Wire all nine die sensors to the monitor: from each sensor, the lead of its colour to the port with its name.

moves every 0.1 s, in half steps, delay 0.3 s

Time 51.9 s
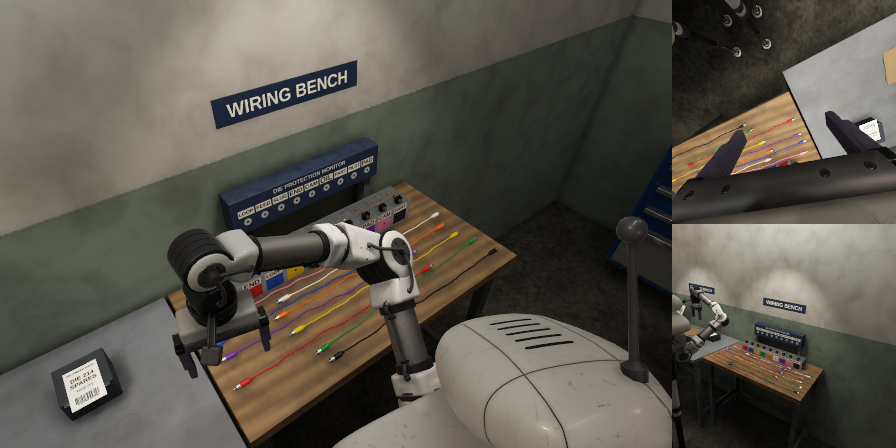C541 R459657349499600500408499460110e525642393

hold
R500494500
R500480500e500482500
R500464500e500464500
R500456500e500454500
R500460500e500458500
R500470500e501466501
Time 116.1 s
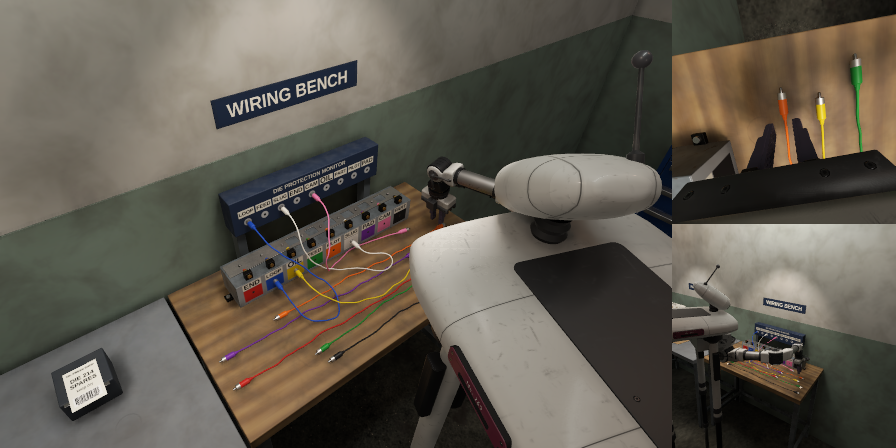C541 R593742539513598511565500424024e638673460

R510544508500508500500
R506528503
R503512503
R501506501
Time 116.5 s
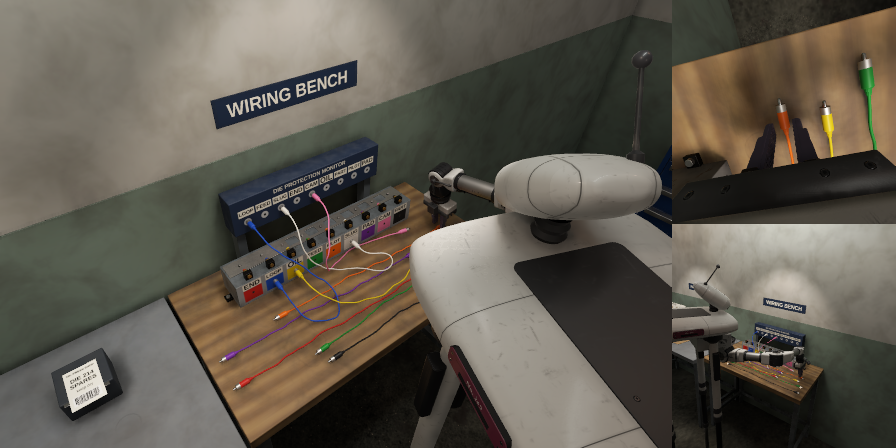C541 R596750542514599510559500419024e638677462

R500504500500500500476
R500502500
hold
hold
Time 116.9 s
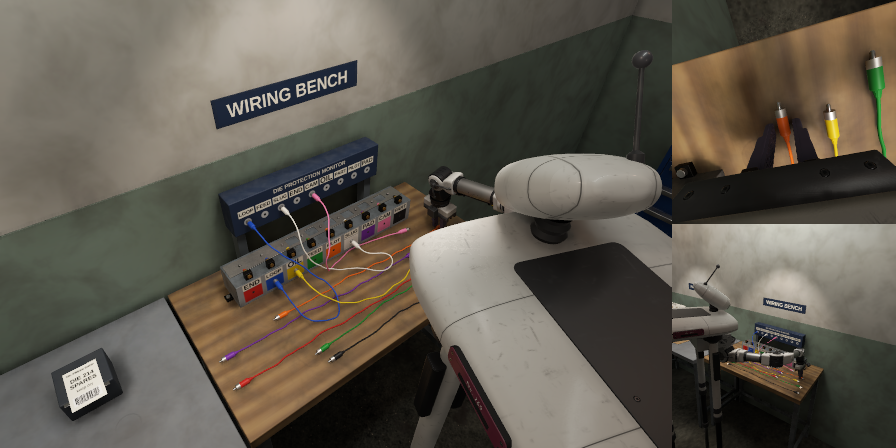C541 R597753542514599510559500419024e637679462

hold
hold
hold
hold
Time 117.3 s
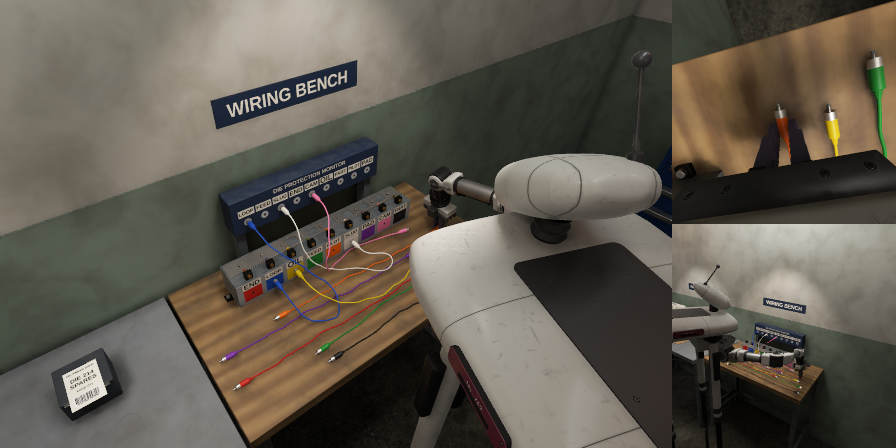C541 R597753542514599510559500419014e637679462

R496482496
R485458489500498500500
R462430472500492500500e505464490
R439416453500482500500e505460490
R418412436500468500500e502456490
R409418429500454500500e498454491
R402428424499448499500
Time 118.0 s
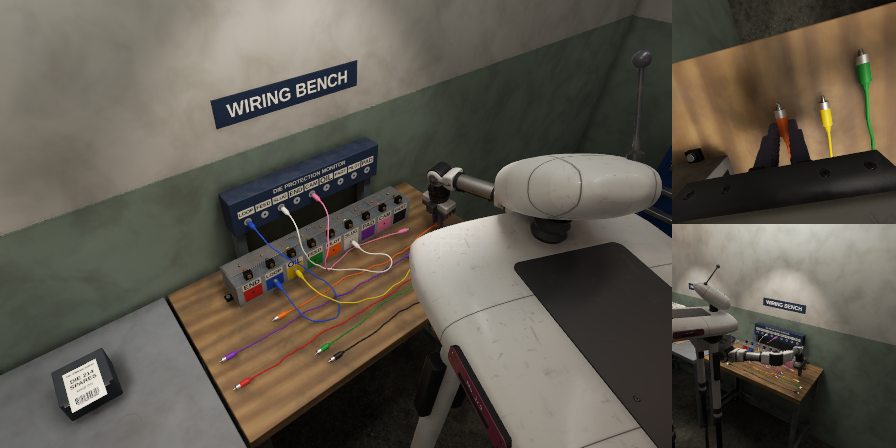C541 R593745539514599511560500420014e638675461

R399434424499446501500
R395440422499444501500
R397442421499444501500
R395446419500444500500
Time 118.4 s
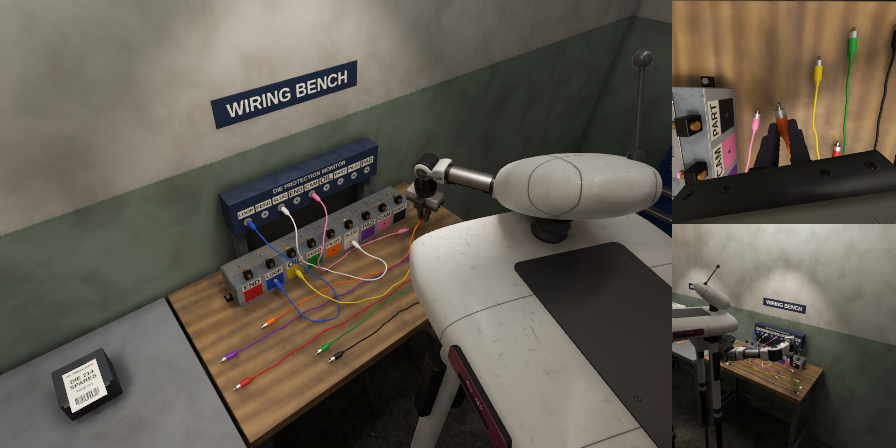C541 R575728526511598515581500441014e638665459

R392450419500444500500
R391456418497444500500
R390464416497444500500
R391482415499446501500
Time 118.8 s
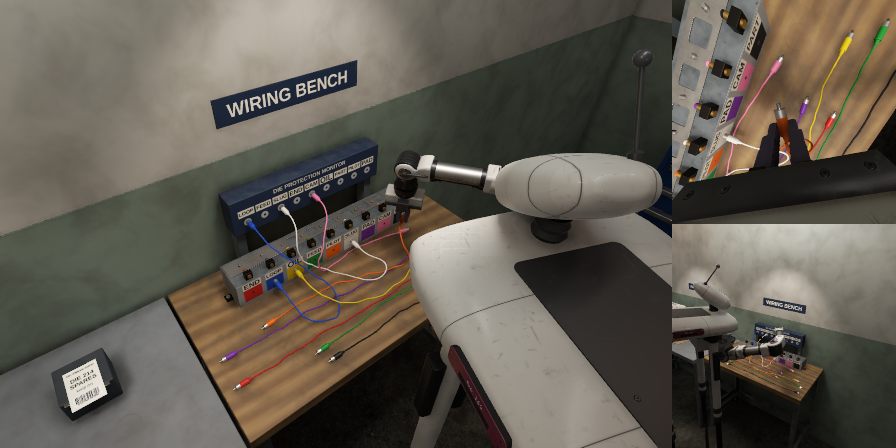C541 R553716509504598518597500477014e632659461

R397504415501446501500
R422546431500448500500e449532536
R449586452499450501500
R476618479497456503500
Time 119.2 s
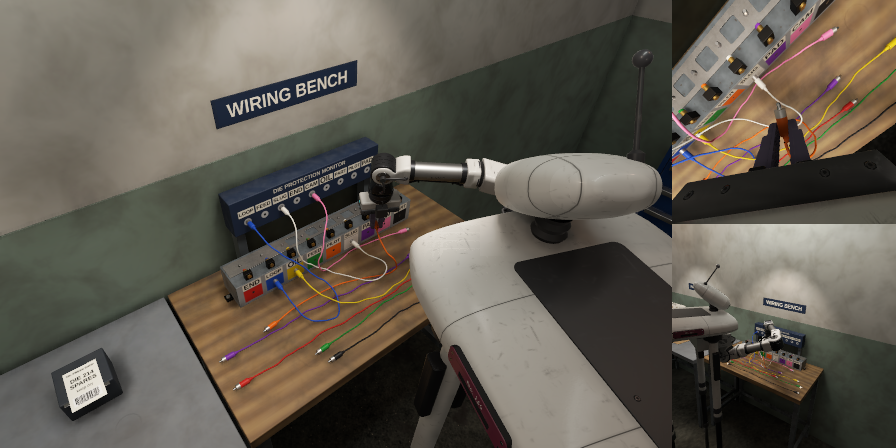C541 R530709492497598517599500517014e620655467

R487630498499464501500
R483616518501476501500
R476588533501488501500
R477552531
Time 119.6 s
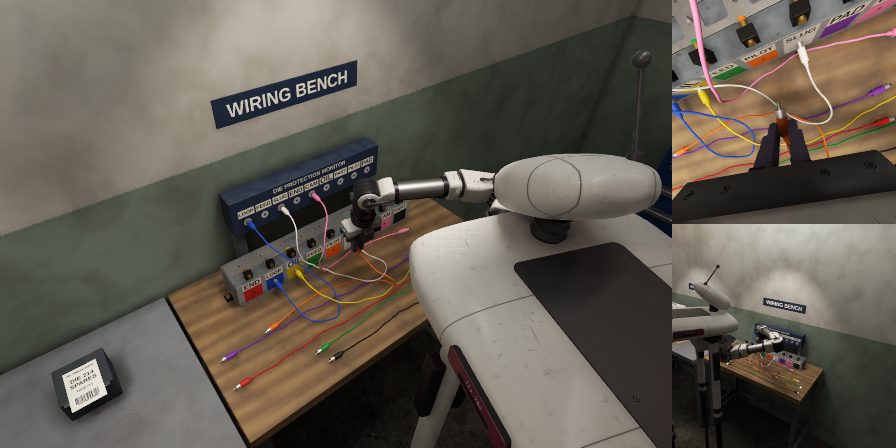C541 R518724482491599515586500550014e613664473

R485524522
hold
R498500504
hold
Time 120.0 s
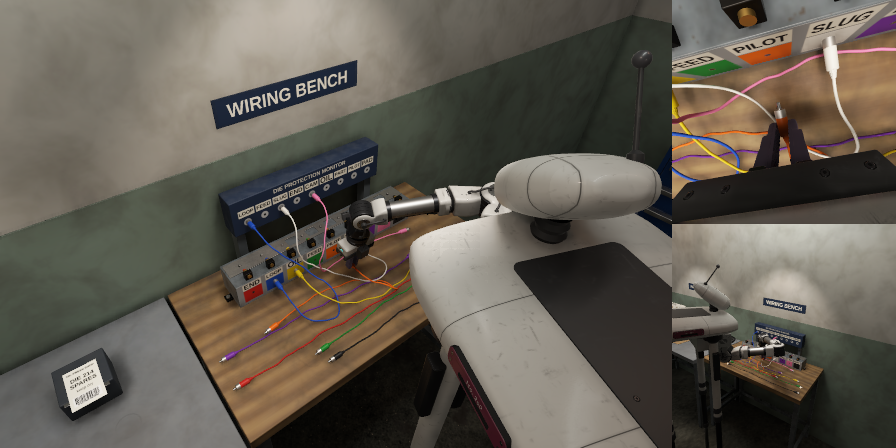C541 R514744486489599514580500560014e609675477

hold
R489500515
R477502531
R471504540
R474504537
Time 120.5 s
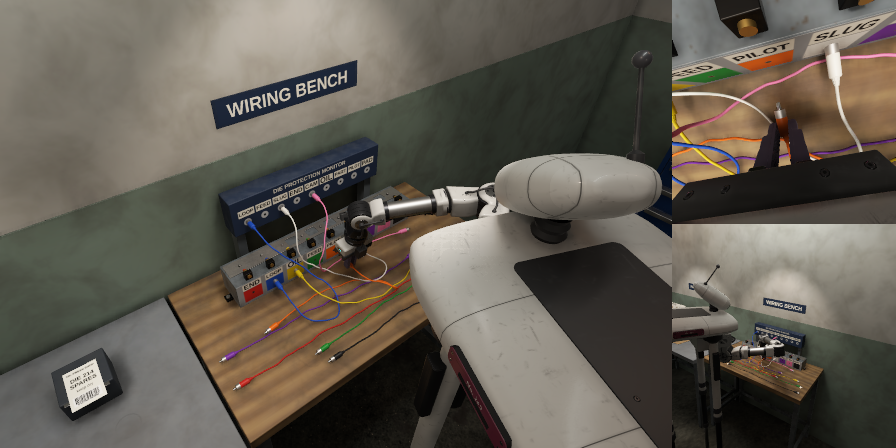C541 R513744488489598514580500560014e609675477

R480500529
R485500522
R486500518
R486500518
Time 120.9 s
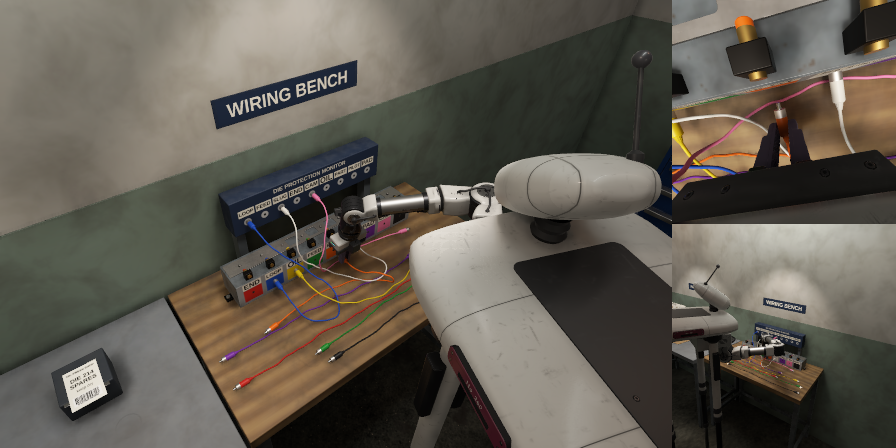C541 R508745495490599514580500560014e603677479

R485500522
R485498525
R485500525
hold
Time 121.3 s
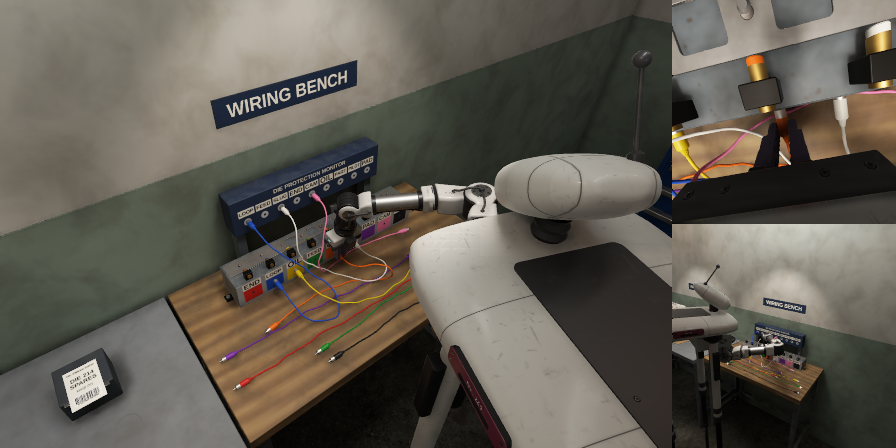C541 R505745499490599513580500560014e599677480

R494500511
R500500503
R501500501
R501498501
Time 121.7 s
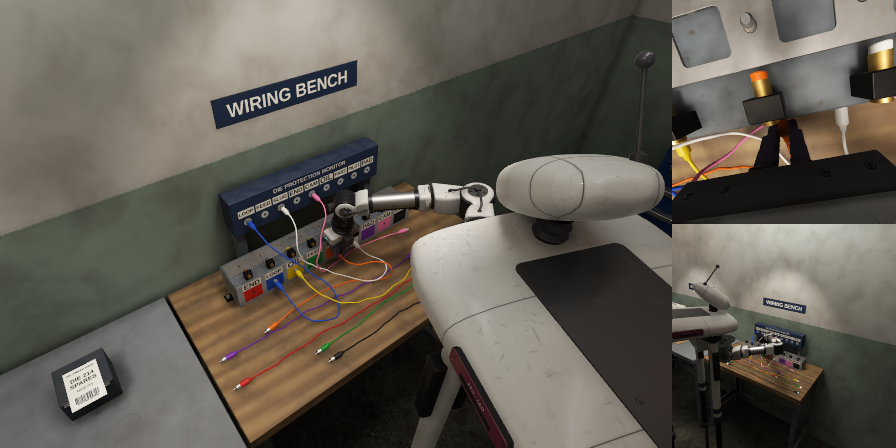C541 R504745500491599512580500560014e598677480

hold
hold
R501498501501500501511
hold
hold
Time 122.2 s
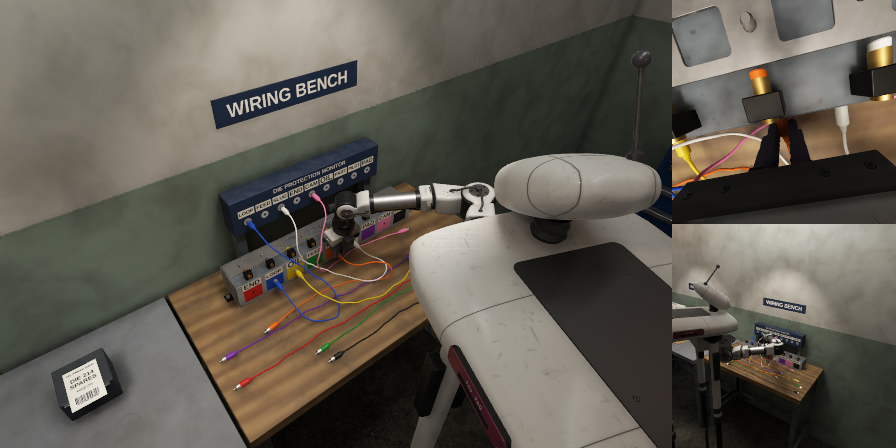C541 R504745500490599513580500560014e599677480

hold
hold
hold
R502492496
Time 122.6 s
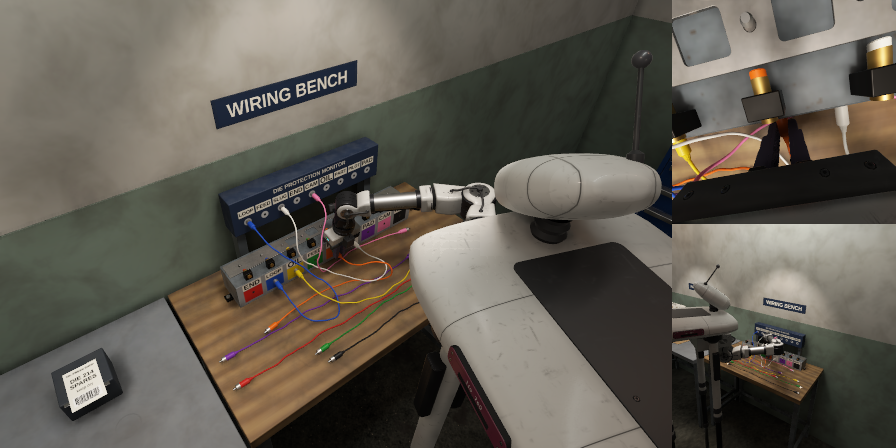C541 R504745500489599513580501560018e599677480

R508476490
R517446480500504500500
R526416466499512499500
R536398454497528500500
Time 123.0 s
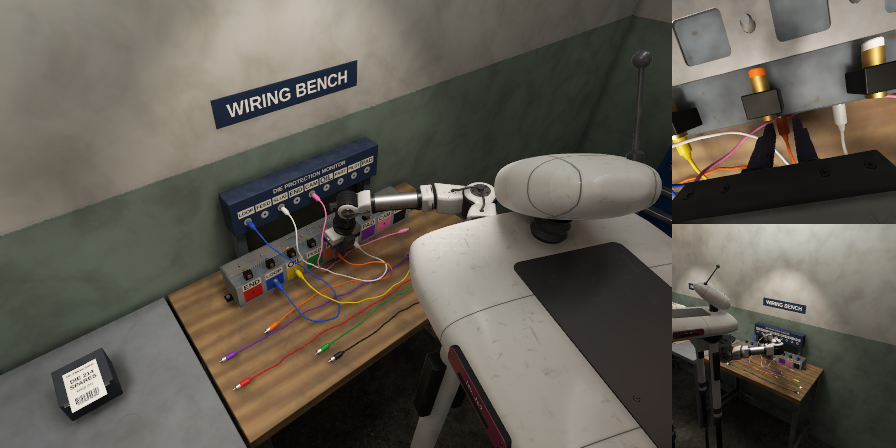C541 R505744499489598514580501560025e600677480

R542394448496548501500
R557404462496562504500
R574420487494566505500
R591442518494568505500e577474460
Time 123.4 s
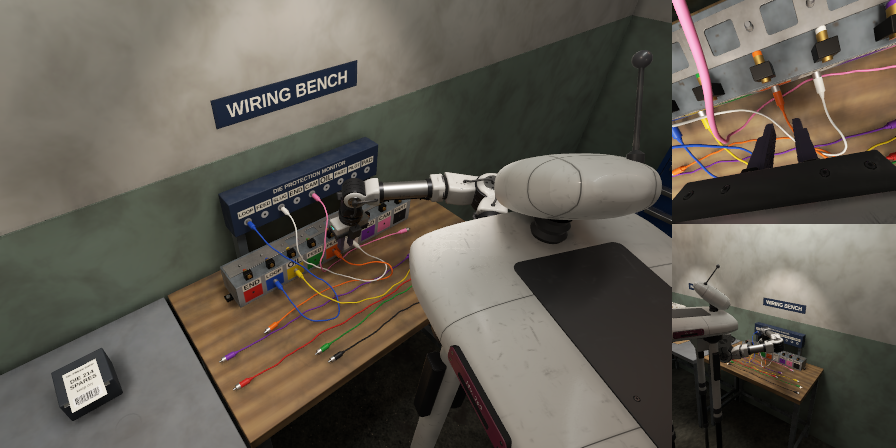C541 R510726492491598514588501548025e605668477

R600466542494568505500
R600486561495568507500
R597498572497568506500
R592510578498568507497
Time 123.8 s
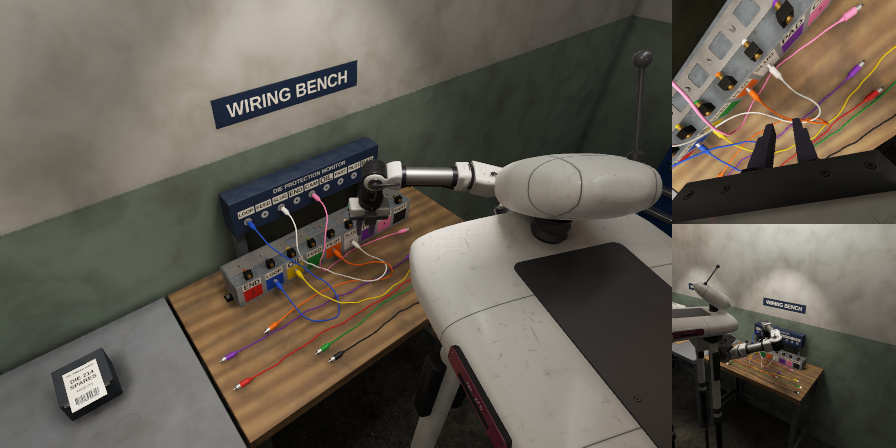C541 R526711491493599515600506503025e617658470

R588520583498566507500
R575536586501566507500
R558554588503568506500
R539574586503566506500
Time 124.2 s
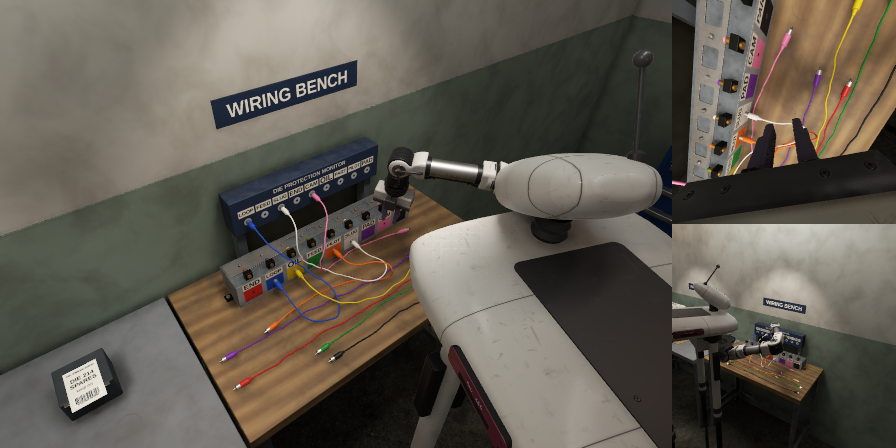C541 R546711506495599516589511456025e631658462

R525588582503562506500
R513594569504548504500e480552529
R506590551503528503500
R500570533501512501500
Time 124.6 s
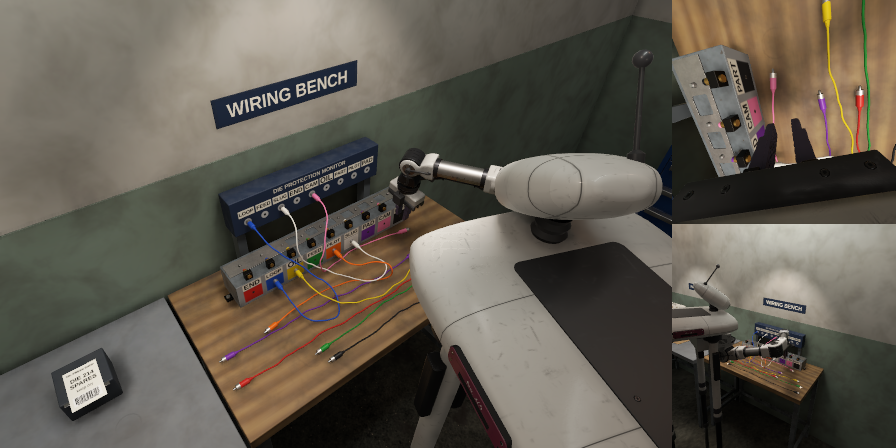C541 R558724523498598518558515420022e633662461

R499542517
R498520507
hold
hold
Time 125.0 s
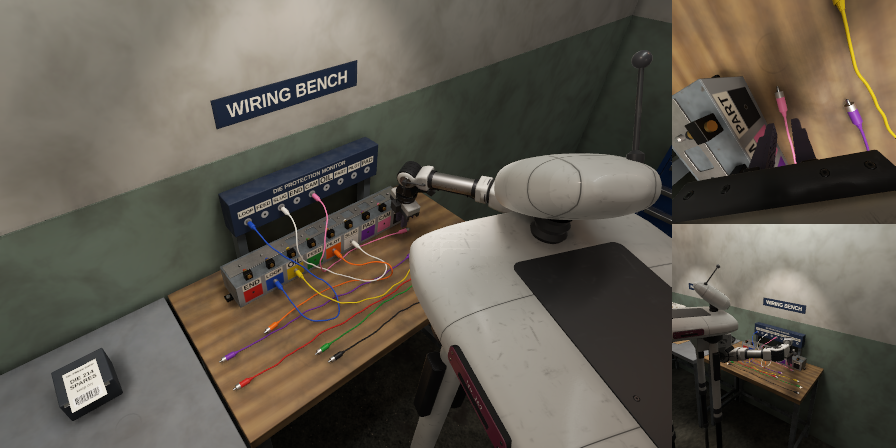C541 R559740533500598519542517411022e630672466

R499500499
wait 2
R508518506
R516538512
R516546512
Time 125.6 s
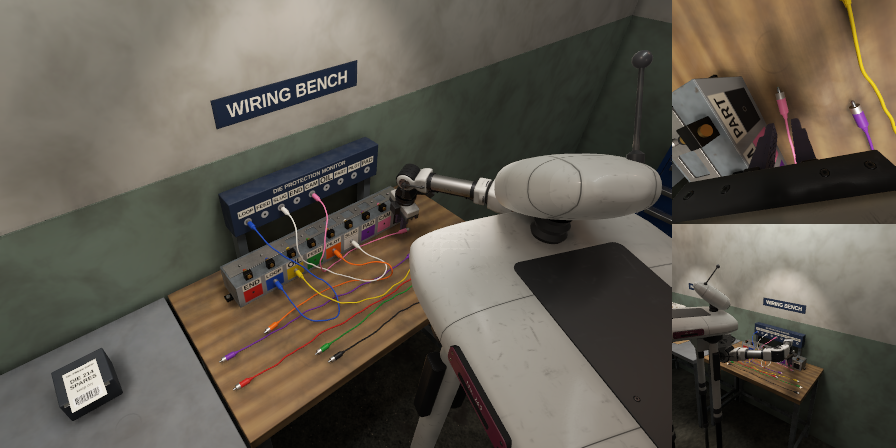C541 R559742533500598519542517411022e629673467

R509540510
R504530507
R501522504
R500512503
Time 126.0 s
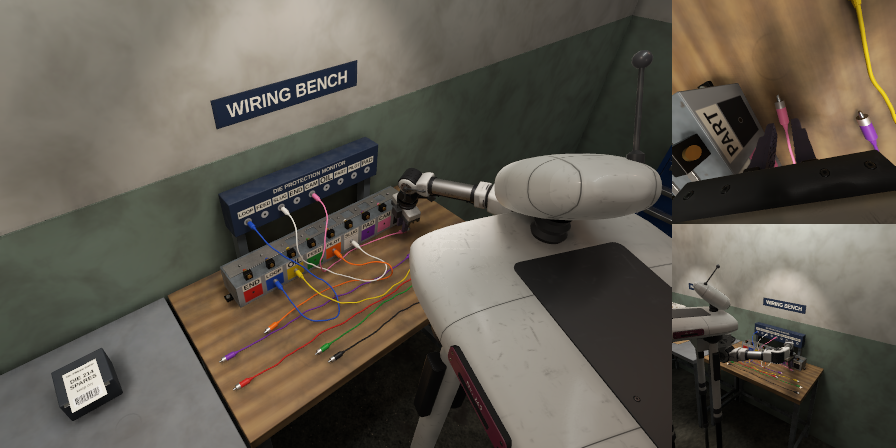C541 R562748535500598519542517411022e630676467

R500506503
hold
hold
R500500500500500500479
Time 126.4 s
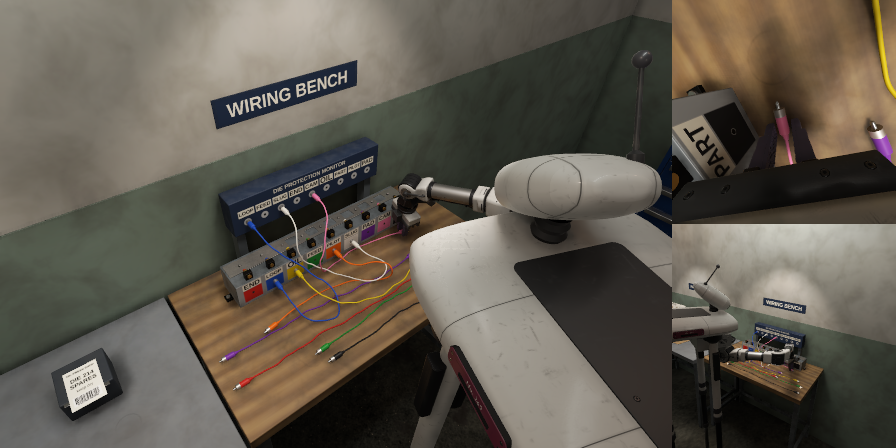C541 R562752536500598519542517411022e630679468

hold
R500502500
hold
hold
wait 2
